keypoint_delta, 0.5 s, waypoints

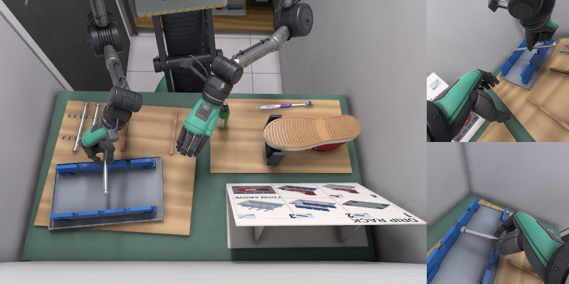R -287 796 247, 6 90 -42, -100 4 -5, 0, tips 15 36 124, 17 57 126, 6 45 63, -10 43 56, -22 41 51. L -48 766 309, -20 97 -16, 43 24 87, 75, tips 15 -2 125, 21 -92 126, 4 -92 126, -12 -92 122, -27 -90 109. Base. Camera 911, 2 93 36, 100 -3 0

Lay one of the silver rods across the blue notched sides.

R553503448503499500512499499t502512496i501488496m500500501r500500500l500500500 L500500500501501504498499496t500500500i500500500m500499500r500500500l499497499 B500500500
